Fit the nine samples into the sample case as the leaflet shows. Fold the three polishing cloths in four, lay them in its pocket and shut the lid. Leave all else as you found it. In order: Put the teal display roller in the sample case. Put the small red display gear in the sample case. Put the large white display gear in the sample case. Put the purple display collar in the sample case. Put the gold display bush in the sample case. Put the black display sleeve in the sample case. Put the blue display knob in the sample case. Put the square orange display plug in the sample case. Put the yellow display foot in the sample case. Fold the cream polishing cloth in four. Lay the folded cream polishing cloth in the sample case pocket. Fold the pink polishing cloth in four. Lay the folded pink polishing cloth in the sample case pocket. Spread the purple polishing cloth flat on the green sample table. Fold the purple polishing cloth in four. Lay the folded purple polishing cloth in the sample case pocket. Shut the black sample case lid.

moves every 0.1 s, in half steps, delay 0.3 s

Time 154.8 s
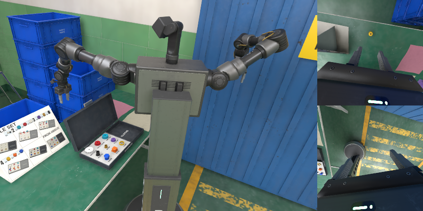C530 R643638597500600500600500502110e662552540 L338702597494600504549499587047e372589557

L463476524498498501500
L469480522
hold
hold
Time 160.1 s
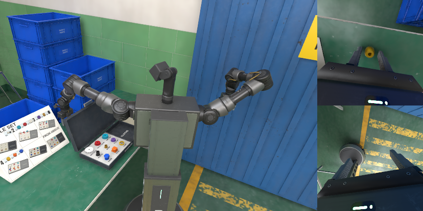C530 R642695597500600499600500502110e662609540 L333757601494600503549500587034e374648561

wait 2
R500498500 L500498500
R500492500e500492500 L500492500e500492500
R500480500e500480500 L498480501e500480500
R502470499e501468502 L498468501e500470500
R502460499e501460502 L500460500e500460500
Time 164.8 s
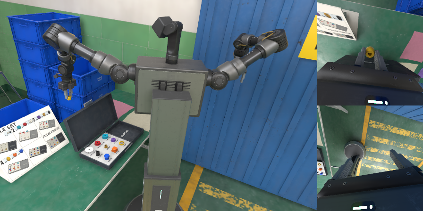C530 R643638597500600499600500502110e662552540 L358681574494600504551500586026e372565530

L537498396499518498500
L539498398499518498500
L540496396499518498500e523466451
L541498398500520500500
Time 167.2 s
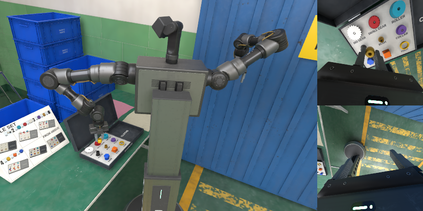C530 R642638597500600499600500502110e662552540 L424729525497600507590500543026e364627524

L562524540e617562714
L557524539e662548726
L552524540e693536709
L540522534498500504500e660522643
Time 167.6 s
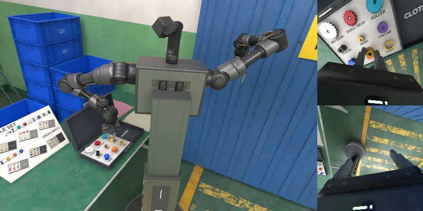C530 R642638597500600499600500502110e662552540 L440734535499600507590498543026e379642557

L525522521e594518566
L514522512e534516514
L508524507e507516492
L507522509e499514486
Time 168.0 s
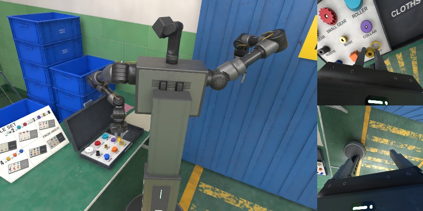C530 R643638598500600499600501502110e662552540 L449738543497600507590500543026e407648586

L510520510e495516484
L512514508e494514487
L509508505e497506492
L503502500
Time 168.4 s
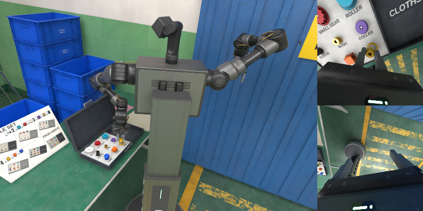C530 R642638597500600500600500502110e662552540 L451743544497600506590500543026e407651584

hold
hold
hold
hold
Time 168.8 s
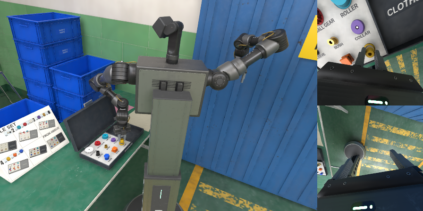C530 R643638597500600499600500502110e662552540 L452744545497600506590500543026e407652583

L500502500
L498506501e486506483
L497508500e480510475
L497506500e482510474
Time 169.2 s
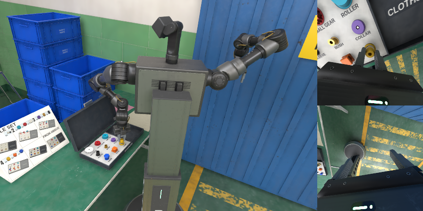C530 R643638597500600499600500502110e662552540 L452744545497600506590500543026e407652583

L499506498e484510477
L500506500e485510478
L500508500e485508478
L500508500e484508477
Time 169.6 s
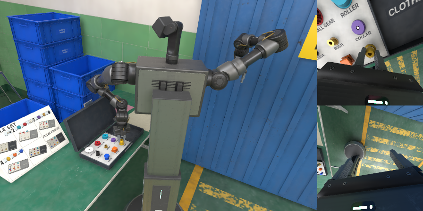C530 R642638597500600499600500502110e662552540 L452745545497600506590500543026e403654578

L500508500e487510477
L500506500e488510479
L500506500e488510479
L500506500e488508479
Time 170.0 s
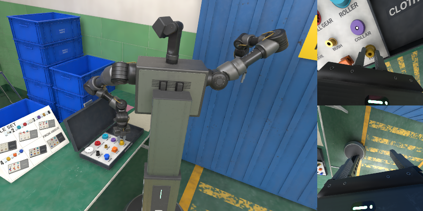C530 R643638597500600499600500502110e662552540 L452747545497600506590500543026e400656574

L500508500
L500510500
hold
L500510500500500500500
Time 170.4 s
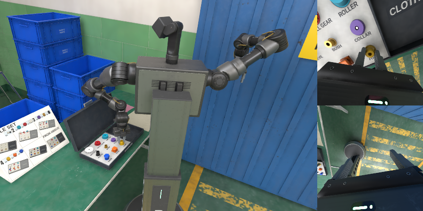C530 R643638597500600500600500502110e662552540 L452748545497600506590500543026e398657571

hold
hold
L500506500
L500500500500500500516
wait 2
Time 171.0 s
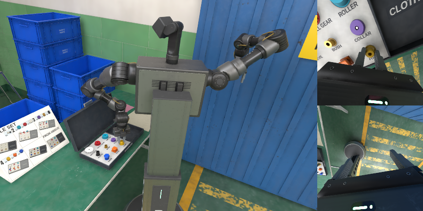C530 R643638597499600499600501502110e662552540 L452748545497600507590500543026e397657570

hold
L500494500
L502478499
L502460499
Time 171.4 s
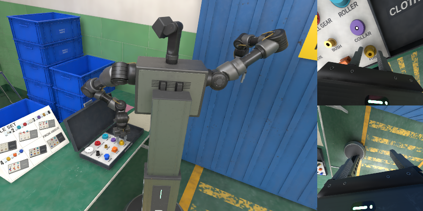C530 R643638597500600499600500502110e662552540 L452748545497600507590500543042e398657571

L503444500
L500438503
L498456504
hold
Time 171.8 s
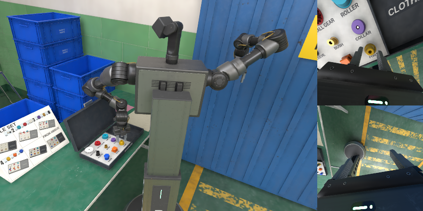C530 R643638597500600499600500502110e662552540 L452742545497600507590499543042e403655577

hold
hold
L497500500
hold
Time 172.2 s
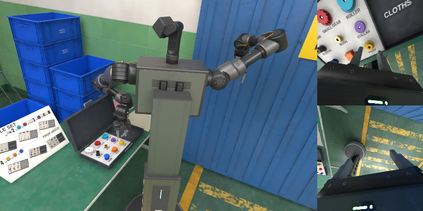C530 R643638597499600499600501502110e662552540 L452735545497600507590500543042e411653585

hold
hold
R503504498
R505508493501502502500
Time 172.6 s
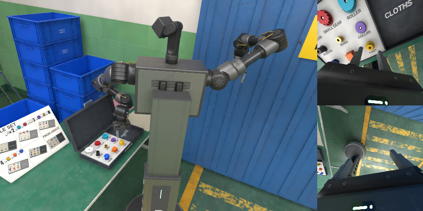C530 R642638597500600499600500502110e662552540 L452735545497600507590500543042e412653586

R510514490502504506500
R514522486502506509500
R519532482502508509500e526532474
R519542482503510510500e529540472
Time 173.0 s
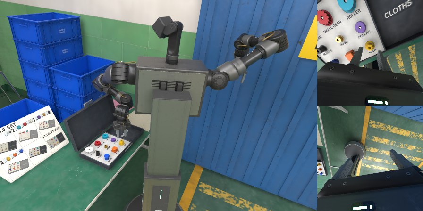C530 R643639597499600500600501501110e664554539 L452735545497600507590500543042e412653586

R515550480503510513500e535552467
R508560478504508517500e539568466
R500572477502508519500
R488580479502506522500
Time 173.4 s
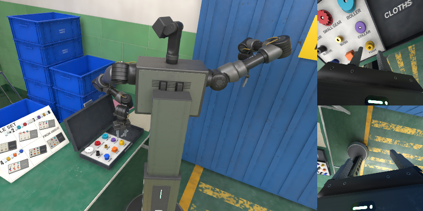C530 R647646593492600502600508495110e670562533 L452735545497600507590500543042e412653586

R474590480500504523500
R458596485502500524500e530614486
R437602492501498527500e523626500
R415600499501494527500e514632512 Le508498507
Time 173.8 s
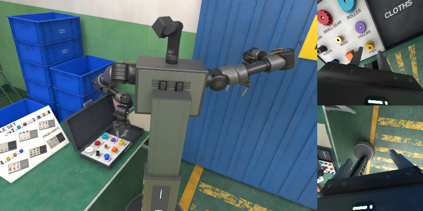C530 R646661589478597504597523490110e678580528 L452735545497600507590500543042e411653585

R394598502501488527500e503630526
R373592507503482526500e492630545
R355582511503478526500e479626563
R339570510504472525500e466618579
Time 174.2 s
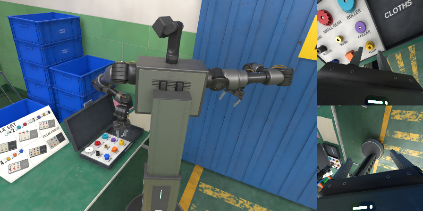C530 R632681587460591504591540493110e681606530 L452735545497600507590500543042e412653586

R331558507505466522500e454606593
R325546502507462518500e440594607
R328532496508458514500e429576616
R332524488510454510500e416558623 L500500500
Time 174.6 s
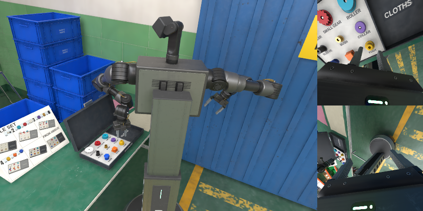C530 R602697589444583497582556509110e674631545 L452735545497600507590500543042e412653586

R340516479513450507500e406538629
R356510474515448503500e401518625
R374508467519446498500e392498625
R396508466521446494500e386482617
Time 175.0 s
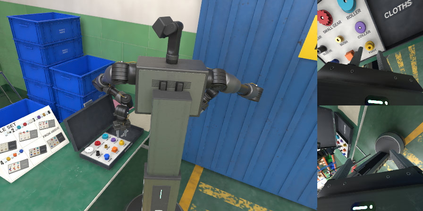C530 R568704588440578484570562536110e658643569 L452735545497600507590500543042e412653586

R417508466523448490500e386466607
R441512471524450486500e388456594
R461514477526452484500e387444583
R478516485526454482500e391436572
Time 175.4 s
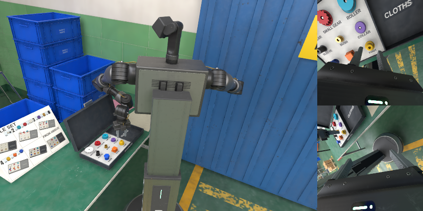C530 R544706582449582473551554567110e636641593 L452735545497600507590500543042e412653586

R491516495525458480500e394434559
R502514503527460479500e399436547
R513514513527464479500e405430538
R519510518525468480500e414434527
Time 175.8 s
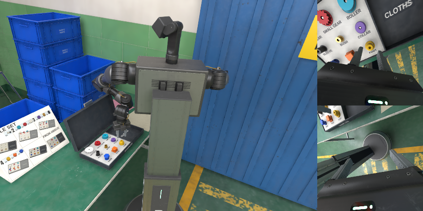C530 R537709578466590474533537587110e619632605 L452735545497600507590500543042e412653586

R523508523522472483500e427442517
R523504523520474484500e435452511
R523502525519478485500e443452509
R520500522514484486500e450462504
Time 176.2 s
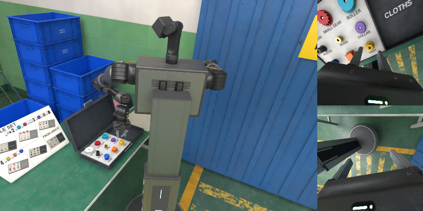C530 R539712580487598487511515598110e597616614 L452735545497600507590500543042e412653586

R515500519511488488500e461472503
R510500513508492494500e474482500
R506498508505494496500
hold
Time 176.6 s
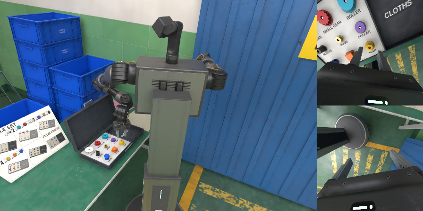C530 R543712585498600497498503600110e587608615 L452735545497600507590500543042e411653586

R503500500
hold
hold
hold
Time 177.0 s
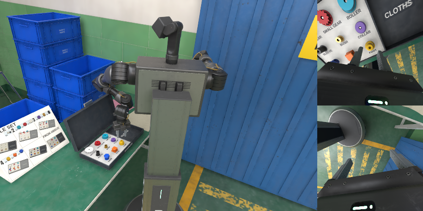C530 R544712587500600500494500600110e585607615 L452735545497600507590500543042e412653586

B500500497
B500500490
B500500481
B500500471
B500500461
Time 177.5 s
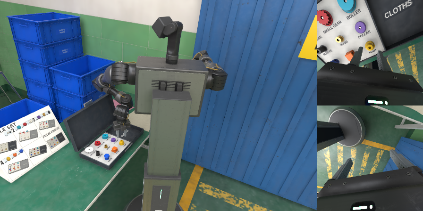C530 R545712586500600500495500600110e586607614 L452735545497600507590500543042e413653587

B500500452
B500500445
R501500499 L501500501 B500500438
B500500431
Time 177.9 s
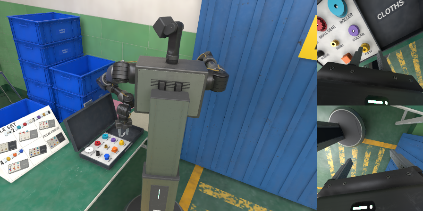C530 R553712584500600500504500600110e598607607 L456735552498600507594500534042e423653598

R504500498500502500500 B500500426
B500500422
B500500419
B500500417
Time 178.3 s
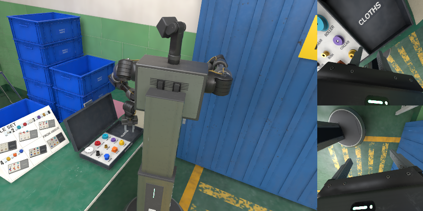C530 R566712578500600500520500598110e612607595 L465735562499600507598500519042e437653611

B500500415
B500500415
B500500417
B500500420
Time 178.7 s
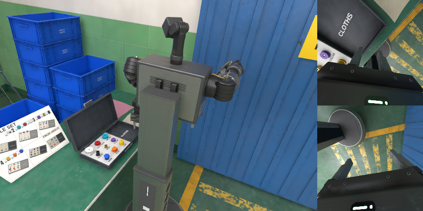C530 R585712563500600500546500589110e636607564 L483735574501600507600500492042e473653631

B500500424
B500500428
R498498500 B500500436
B500500442
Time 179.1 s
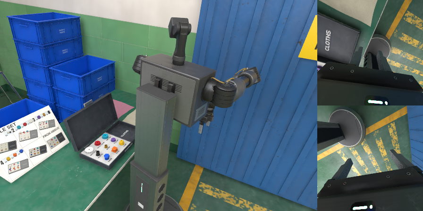C530 R598712547500600500565500576110e648607535 L502735581502600507595500469042e505653639

B500500450
B500500458
R498500502 B500500467
B500500476
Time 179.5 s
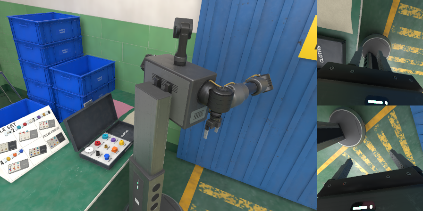C530 R605712532500600500578500562110e652607513 L517735584504600506588500452042e529653640

L498500500 B500500486
R500500502500498500500 B502500495
B508500500
R500500502 B518500501
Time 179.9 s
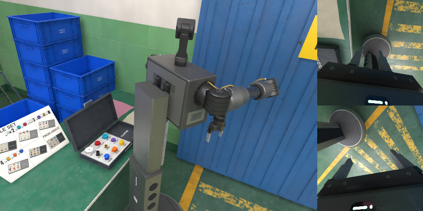C530 R607712524500600500583500555110e652607504 L524735584504600506583500444042e539653639

B528500501
B538500500
B547500499
B556500499
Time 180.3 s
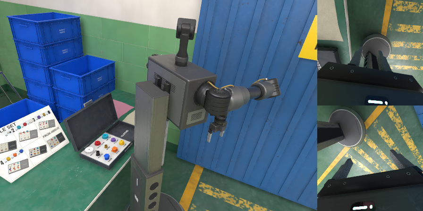C530 R610712527500600500583500556110e658607507 L528735586505600506583500444042e545653642

B561500500
B565500500
L500500500 B570500499
B571500499
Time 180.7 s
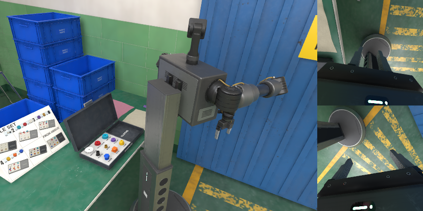C530 R629712538500600500583500556110e677607519 L546735597504600506583500444042e564653654

B570500499
B567500500
B564500500
B558500500
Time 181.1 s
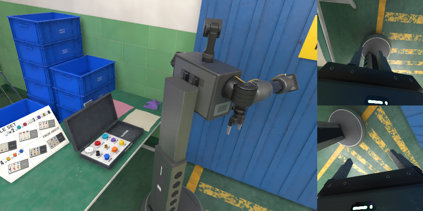C530 R654712553500600500583500555110e702607534 L571735612504600506583500444042e590653669

B551500499
B543500499
B533500500
B523500500
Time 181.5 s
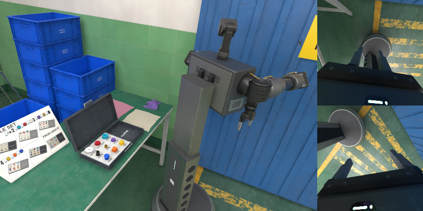C530 R676712567500600500583500555110e723607547 L594735626504600506583500444042e611653682

B513500500
B504500502
B500500509
B499500518
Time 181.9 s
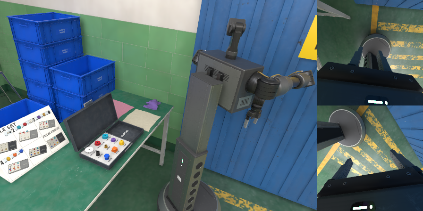C530 R687713573499600500583501555110e732607552 L605735633504600506583500444042e620653688

B500500528
B500500537
L498500502 B500500545
R498500502 B500500553
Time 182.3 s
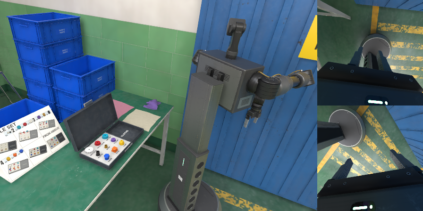C530 R686712576500600500581500558110e732607558 L602735632504600506584500446042e614653688

B500500560
B500500567
B500500572
B500500577
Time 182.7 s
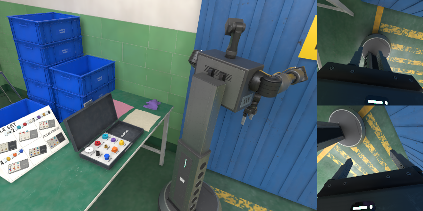C530 R682712588500600500573500569110e729607578 L590735632503600507591500459042e593653689

B500500580
B500500582
B500500584
B500500585
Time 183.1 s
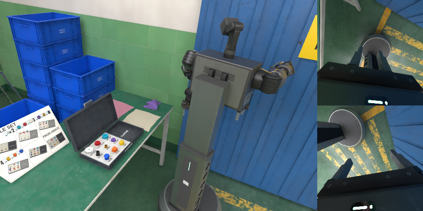C530 R672712604500600500556500583110e720607605 L573735628502600507598500479042e563653683

B500500583
R500500500 B500500582
B500500578
B500500574
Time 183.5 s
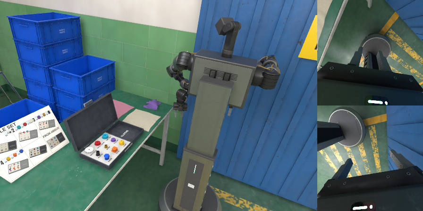C530 R656712619500600500534500594110e703607632 L555735618500600507600500503042e531653670

B500500569
B500500563
B500500557
B500500550
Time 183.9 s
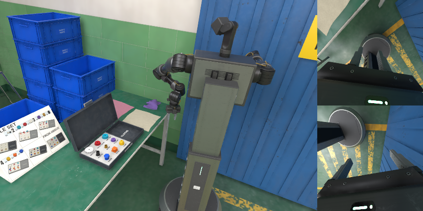C530 R641712629500600500515500599110e687607648 L542735608499600507597500523042e512653656

B500500540
B500500532
B500501522
R504500499 B500501513
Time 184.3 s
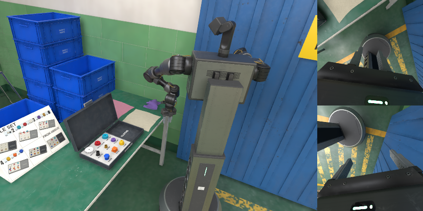C530 R626712635500600500496500600110e666607663 L532735596497600507591500541042e493653636

L502500503 B500501506
B501501507
B504501515
L499500498 B507501525
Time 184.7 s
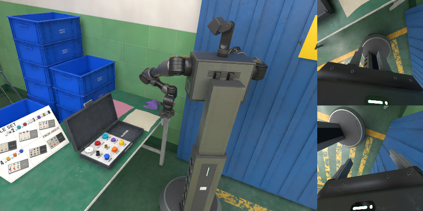C530 R621712636500600500491500600110e661607666 L530735591497600507589500546042e489653631

B509501534
B511501543
B513501551
R497500499 L499500498 B515501558
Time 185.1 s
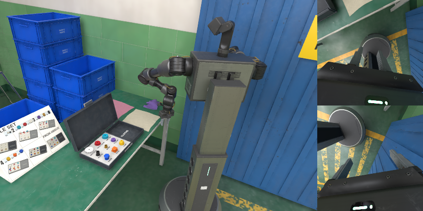C530 R617712639500600500485500599110e653607672 L528735590496600507586500551042e484653626

B517501563
L499500498 B518502571
B519502575
B520502577
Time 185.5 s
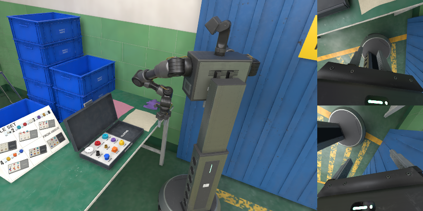C530 R602712646500600500470500595110e631607685 L522735583495600506577500564042e471653611

B521502581
B521502581
B521502583
B521502583
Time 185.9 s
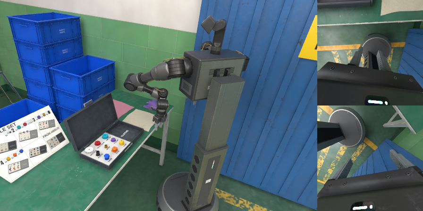C530 R578712652500600500449500586110e597607697 L515735572494600505561500580042e459653588

B521502581
B520502577
B518502573
B517502568
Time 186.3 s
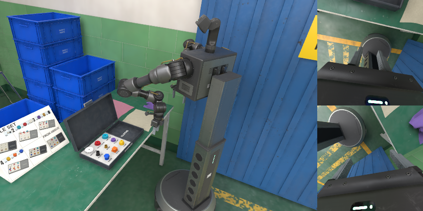C530 R556712652500600500432500573110e569607700 L511735561493600503542500591042e454653568

B516502563
B514502555
B511502547
B509501539
